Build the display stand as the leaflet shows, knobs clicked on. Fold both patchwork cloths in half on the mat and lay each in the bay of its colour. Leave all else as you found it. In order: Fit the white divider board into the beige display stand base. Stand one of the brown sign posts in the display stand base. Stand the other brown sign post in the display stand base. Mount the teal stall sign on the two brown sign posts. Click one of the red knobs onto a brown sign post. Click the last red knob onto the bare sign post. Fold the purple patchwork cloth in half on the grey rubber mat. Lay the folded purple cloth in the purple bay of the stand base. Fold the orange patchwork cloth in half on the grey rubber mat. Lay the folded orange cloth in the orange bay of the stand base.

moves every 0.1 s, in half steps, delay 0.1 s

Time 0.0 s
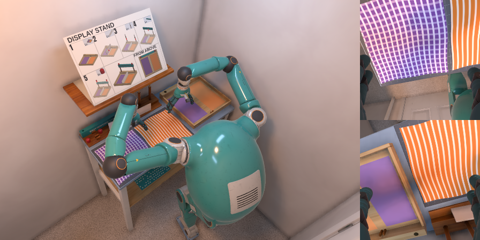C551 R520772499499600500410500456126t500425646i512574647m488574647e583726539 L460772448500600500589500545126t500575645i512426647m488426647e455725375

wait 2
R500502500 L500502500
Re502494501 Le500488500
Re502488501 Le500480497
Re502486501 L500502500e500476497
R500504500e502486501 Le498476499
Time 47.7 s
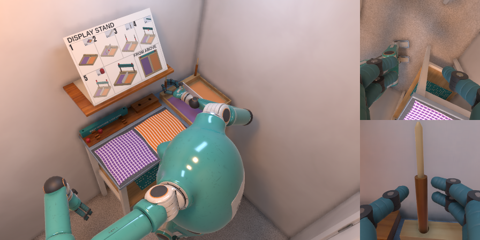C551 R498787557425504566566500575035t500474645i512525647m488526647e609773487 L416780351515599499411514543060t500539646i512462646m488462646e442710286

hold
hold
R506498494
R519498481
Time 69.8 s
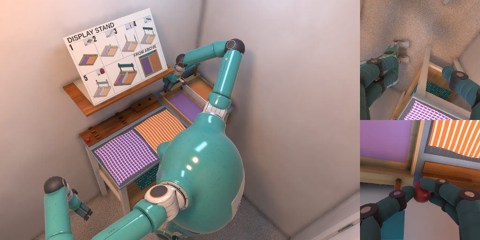C551 R504776542475596508442492419011t500485645i512508644m488518646e576680511 L416780351515599499411514543060t500539646i512462646m488462646e442710286

R545448552494534487500
R546454556497536490500
R544464560501536492500
R544474562503536492500e491492497
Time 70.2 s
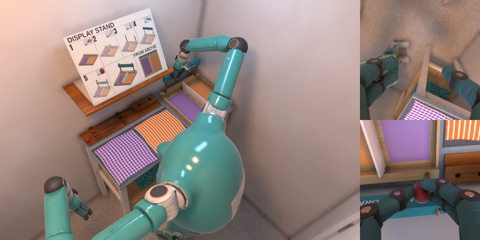C551 R514764554485598509422494437011t500485645i512508644m488518646e577676507 L416780351515599499411514543060t500539646i512462646m488462646e442710286

R544482562504536495500t500509496i500501500m500485495e487494500
R542488561506536496500
R541492563508536496500
R541494563508536496500i500499500m500484494
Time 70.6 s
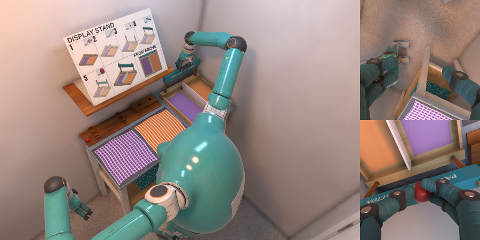C551 R524760567492599514408499461012t500485645i512509644m488519647e575675507 L416780351515599499411514543060t500539646i512462646m488462646e442710286

R543494564508536496500t500510496
R542494566510536497500
R541494565510536497500m500483494e488518517
R541494563508536496500e486524521
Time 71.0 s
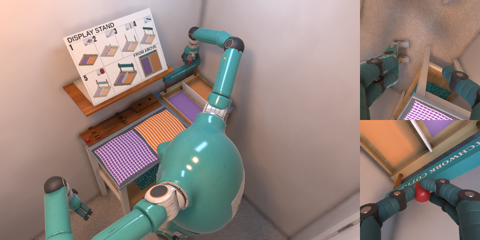C551 R534758582499598521401502488011t500485645i512509644m488519647e574679511 L416780351515599499411514543060t500539646i512462646m488462646e442710286

R539494563508536496500m500484494e489534526
R539494565508534496500e493544527
R534500554507530498500
R525514537505522498500
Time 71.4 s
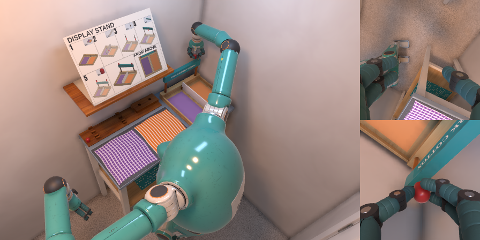C551 R543757596508597525401504515011t500485645i512509644m488518647e572686516 L416780351515599499411514543060t500539646i512462646m488462646e442710286

R514518522503512499500
R505510510
Rt500509496i500501500
R498498499
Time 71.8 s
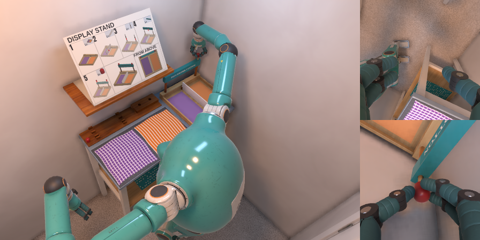C551 R547759602511596526403504526011t500485645i512509644m488518647e572694520 L416780351515599499411514543060t500539646i512462646m488462646e442710286

hold
Rt500510496i500499500
R500504500502500501500t500511496m500483493
R504508499506500502500m500482493
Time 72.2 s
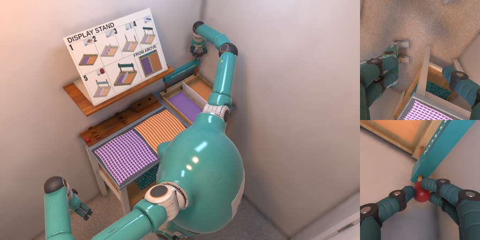C551 R547759602511596526403504526012t500485644i512509644m488518647e572693519 L416780351515599499411514543060t500539646i512462646m488462646e442710286

R507512498505500504500
R505514498m500483493
R503514499
R500514500
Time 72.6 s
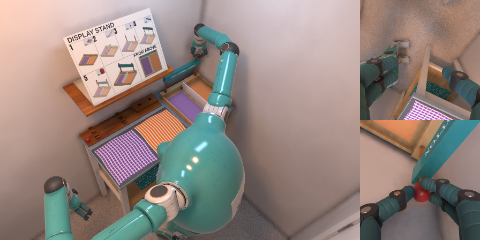C551 R548762601510595529403502526011t500485645i512508644m488518646e573691518 L416780351515599499411514543060t500539646i512462646m488462646e442710286

R500514500t500510496i500501500m500484494
R500514500
R500512500
hold
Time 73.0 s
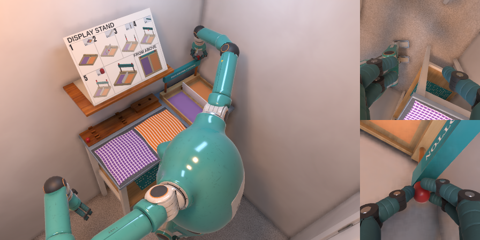C551 R548765601510595529403502526012t500485645i512509644m488518646e573692519 L416780351515599499411514543060t500539646i512462646m488462646e442710286

hold
R500502500t500508497m500487495
Rt500503499m500496499
Rt500499500i500501500m500501500
Rt500498500i500502500m500502500
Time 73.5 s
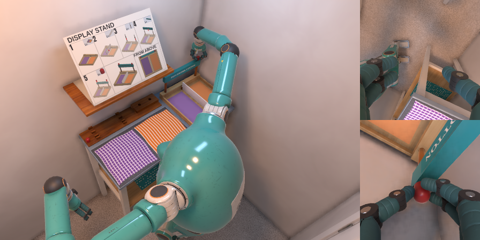C551 R547765601510595529403502526013t500484645i512509644m488519647e573693519 L416780351515599499411514543060t500539646i512462646m488462646e442710286

Rt500496500i500504500m500503500
Rt500496500i500505500m500504500
Rm500503500
Rt500497500i500507501m500500499
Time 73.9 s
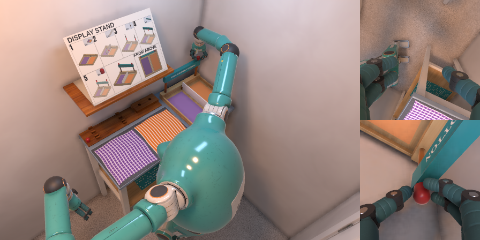C551 R548766601510595528403502526021t500480645i512513644m488523647e574693519 L416780351515599499411514543060t500539646i512462646m488462646e442710286

R500496500i500507502m500499500
R499484502500502500500t500498500i500506502
R497472503497504501500
R495476502495508502500i500502501e513536511
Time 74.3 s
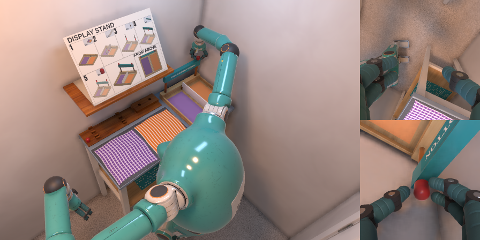C551 R547762602510596528404502527027t500478645i512520646m488523647e573693519 L416780351515599499411514543060t500539646i512462646m488462646e442710286

R501488504494512504500e523562519
R504494506494514504500i500501500e518574521
R507494505492516504500
R505500504492516504500e491560518
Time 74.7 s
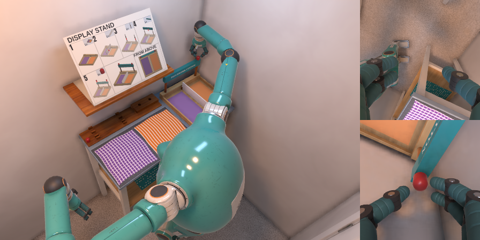C551 R548760602509597521407501537027t500477645i512521646m488522647e577708524 L417780351515599499411514543060t500539646i512462646m488462646e442711286

R497496503494514504500
R501498503493514502500
R501498503493514502500
R501496504494514504500
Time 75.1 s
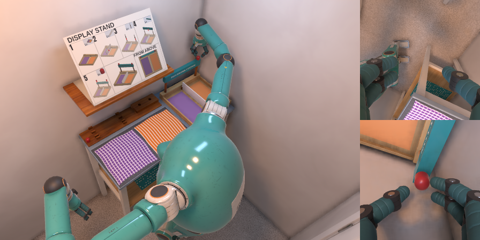C551 R548760603508598516411500545028t500477645i512522646m488522647e574714526 L416780351515599499411514543060t500539646i512462646m488462646e442710286

R501496503494512504500
hold
R500498500498502499500
R500500500
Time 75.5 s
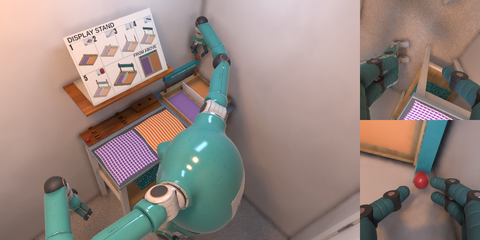C551 R548759603507599512414500551028t500477645i512522646m488522647e569716527 L416780351515599499411514543060t500539646i512462646m488462646e442710286

hold
Rt500503501i500496500m500495500
Rt500504501
Rt500504500i500496500m500495500
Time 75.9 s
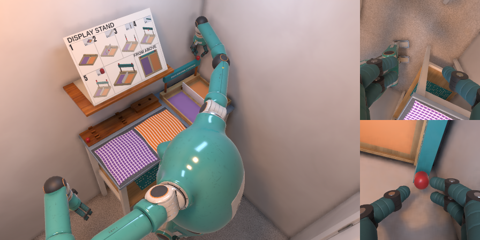C551 R548759603507599511414500552023t500479646i512519646m488519647e568716527 L416780351515599499411514543060t500539646i512462646m488462646e442710286

Rt500505500i500495500m500495500
Rt500505500m500495500
Rt500505500i500495500m500495500
Rt500505500i500495500m500495500
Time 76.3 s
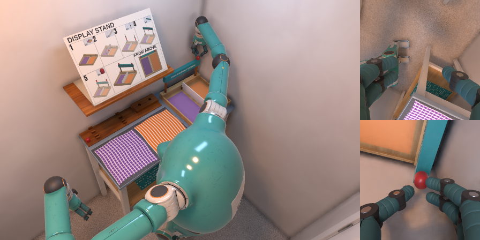C551 R548759603507599511414500552013t500484646i512515646m488515647e568716527 L416780351515599499411514543060t500539646i512462646m488462646e442710286

Rt500501500i500499500m500499500
Rt500507497i500495498m500494498
Rt500502500i500498500m500498500
Rt500506498i500496499m500495498
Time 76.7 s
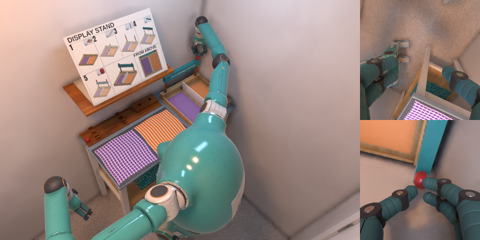C551 R548759603507599511414500552003t500490644i512511646m488510646e568716527 L416780351515599499411514543060t500539646i512462646m488462646e442710286

R498506499t500510496i500492497m500492497
R498510499t500498501i500500501m500501501
R498512499
R500514500m500504502
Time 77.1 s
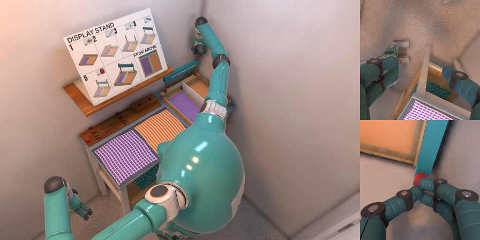C551 R548760603507599511414500552000t500493644i512507645m488507646e569716527 L416780351515599499411514543060t500539646i512462646m488462646e442710286

R500518500i500503501
R500524500i500504502m500501500
R501532503
R501534503i500507504
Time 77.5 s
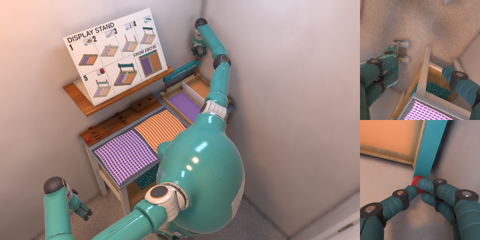C551 R547762603507599512414500552003t500489645i512506644m488510647e570717527 L416780350515599499411514543060t500539646i512462646m488462646e442710286

R501516503i500505502
R501500504498500499500i500502501
R499498504m500495498
Rt500498502i500498499
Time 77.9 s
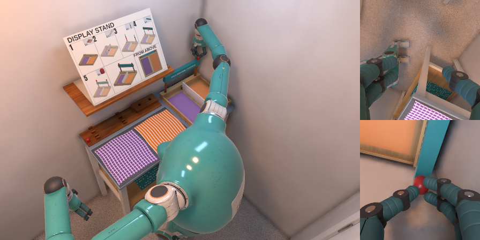C551 R547762603507599512414500552005t500490645i512512648m488512647e569717527 L416780351515599499411514543060t500539646i512462646m488462646e442710286

Rm500496499
Rt500498501m500497499
hold
Rt500495500i500503500m500502499
Rt500485500i500512500m500512499
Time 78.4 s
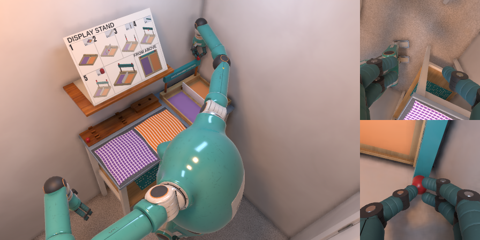C551 R547761603507599512414500552005t500488646i512511647m488509646e569717527 L416780351515599499411514543060t500539646i512462646m488462646e442710286

Rt500480500i500514500m500517500
R502502501t500483500m500513501
Rt500496500
Rt500503500
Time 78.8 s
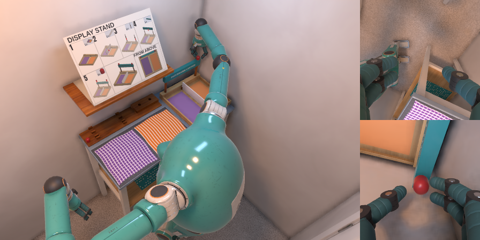C551 R547762603507599512414500552035t500471646i512523647m488523646e569717527 L416780351515599499411514543060t500539646i512462646m488462646e442710286

R500496500
R500478500
R498460495500498500500
R481470464493488502500e522466491 Le501500498
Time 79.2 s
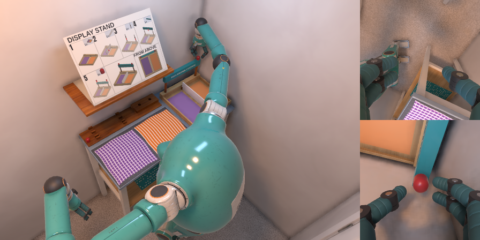C551 R548760603507599512414500552035t500473646i512525647m488525646e569716527 L416780351515599499411514543060t500539646i512462646m488462646e442710286

R463494430484476503500e544450477
R455508410480468503500e540430472
R452508402477466505500e520414469
R451510400477468505500e502418469
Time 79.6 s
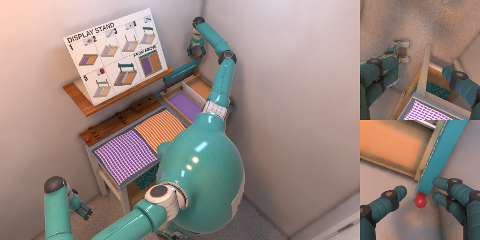C551 R541757590505600504407503537034t500473646i512525647m488525646e575705523 L417780351515599499411514543060t500539646i512462646m488462646e442710286

R450512402477468505500e496436475
R451512404479468505500
R451514404481466506500
R446522407486464510500
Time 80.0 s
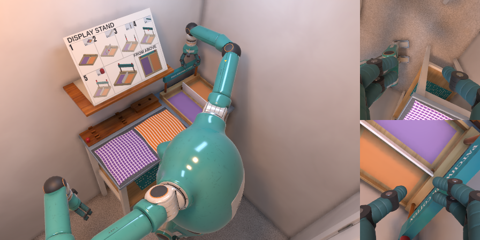C551 R530759569503599489401505513034t500473646i512525647m488525646e575690518 L416779351515599499411514543060t500539646i512462646m488462646e442710286

R444526412492462512500
R441536420504462514500
R442548429515462518500
R448558450526464524500
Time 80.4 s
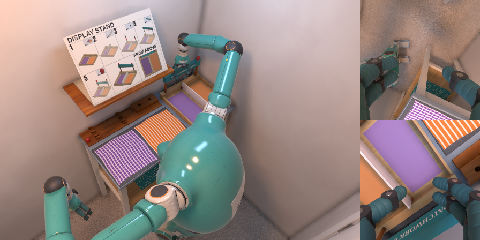C551 R518765549500599486401497484034t500473646i512525647m488525646e576686515 L416780351515599499411514543060t500539646i512462646m488462646e442710286

R451562470535468527500
R455564482541474529500
R462562489541478529500e482482491
R469550491534482525500e475490498
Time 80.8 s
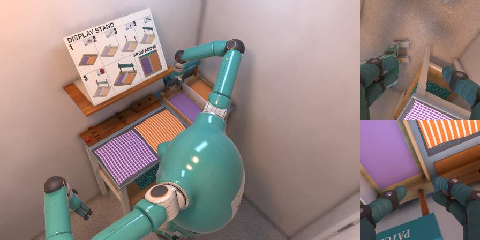C551 R507778541482598509410487459034t500473646i512525647m488525646e576682512 L416780351515599499411514543060t500539646i512462646m488462646e442710286

R477538494525486519500e482500504
R480532497520488516500e492514512
R479534495521488514500e505536523
R469540485522486516500
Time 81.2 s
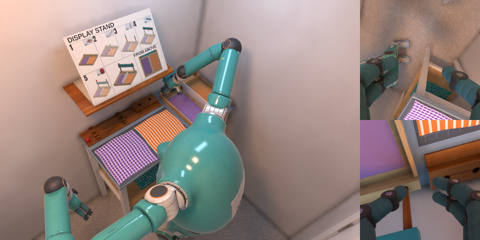C551 R501788540466591525417484446034t500473646i512525647m488525646e572682513 L416780351515599499411514543060t500539646i512462646m488462646e442710286

R457546478523484519500
R446546468522484516500
R436540452515488512500
R426532438504490506500
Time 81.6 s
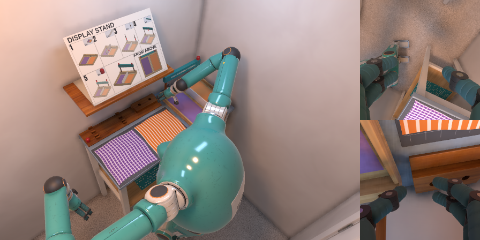C551 R492797535453581534426484434034t500473646i512525647m488525646e577703522 L417780351515599499411514543060t500539646i512462646m488462646e442710286

R425526429494494498500
R427518423486498493500
R429510420481500489500
R429506418477502486500
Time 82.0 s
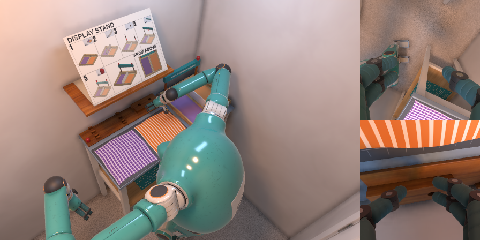C551 R476803520451582530429482432034t500473646i512525647m488525646e572733527 L416780351515599499411514543060t500539646i512462646m488462646e442710286

R429504420476502485500
R426500421476500485500
R424498422478498484500
R422500426482498485500
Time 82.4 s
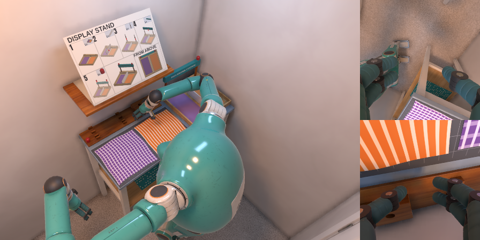C551 R458804499462592512426478436034t500473646i512525647m488525646e544752525 L416780351515599499411514543060t500539646i512462646m488462646e442710286

R416500430488494487500
R414498436491492490500
R411498439494488492500
R408498442501486492500
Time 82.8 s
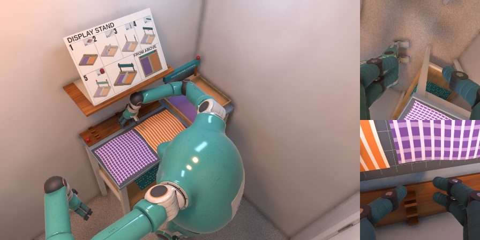C551 R442803485470595503427479435034t500473646i512525647m488525646e525757519 L416780351515599499411514543060t500539646i512462646m488462646e442710286

R405496445505484493500
R405496452508480494500
R401498457511478498500
R398496458515476499500
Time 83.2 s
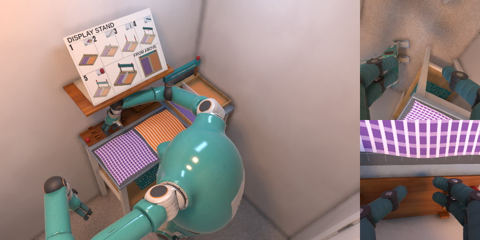C551 R418803472476597503437487424034t500473646i512525647m488525646e497754501 L416780351515599499411514543060t500539646i512462646m488462646e442710286

R401496463517474500500
R406496467516474502500
R420498474514478503500
R443498482510486501500
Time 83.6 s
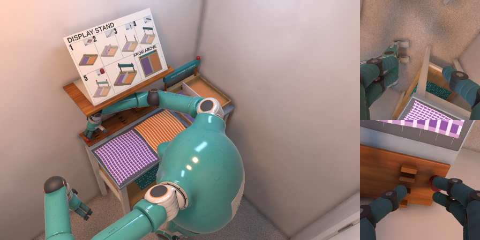C551 R399802465476597509451496413034t500473646i512525647m488525646e483748487 L416780351515599499411514543060t500539646i512462646m488462646e442710286

R473500493506494502500
R494500500
hold
hold
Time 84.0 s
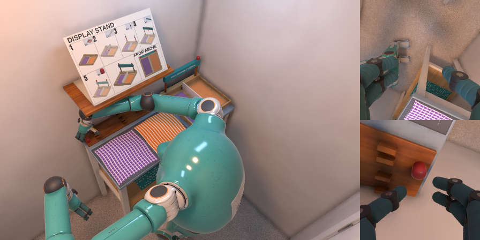C551 R392802462475596512457500410034t500473646i512525647m488525646e478745478 L416780351515599499411514543060t500539646i512462646m488462646e442710286

R500518500
R503536499
R504542499
R502534501
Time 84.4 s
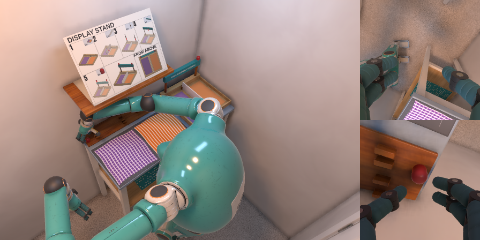C551 R392806462475596512456500410034t500473646i512525647m488525646e478747478 L416780351515599499411514543060t500539646i512462646m488462646e442710286

R502520501
R500508500
hold
hold
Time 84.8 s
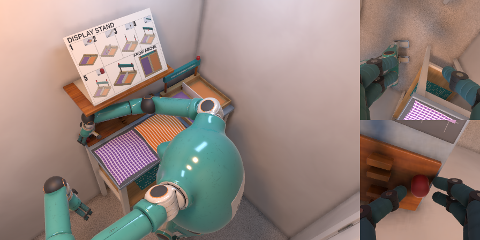C551 R392810462474596512456500410034t500473646i512525647m488525646e479749477 L416780351515599499411514543060t500539646i512462646m488462646e442710286

Rt500505500i500496500m500496500
Rt500509499i500493500m500493500
Rt500509498i500494499m500494499
Rt500503500i500499500m500498500
